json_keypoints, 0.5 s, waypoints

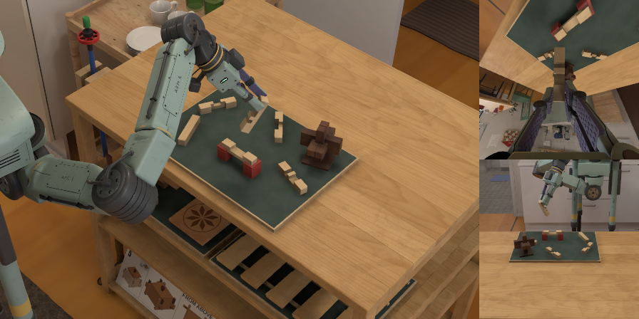R 706 -208 239, 54 -31 -78, 50 87 -1, 19. Base. Camera -163 -1250 1380, 44 56 -70, 79 -61 1
{"arm": {"points": [641.5, -170.4, 332.9, 696.2, -225.1, 239.1, 715.7, -191.2, 238.9]}, "base": [0.0, 0.0, 0.000]}

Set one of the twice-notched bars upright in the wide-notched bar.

{"arm": {"points": [605.9, -176.6, 299.1, 708.2, -191.9, 236.4, 708.2, -161.7, 236.3]}, "base": [0.1, -0.1, 0.000]}
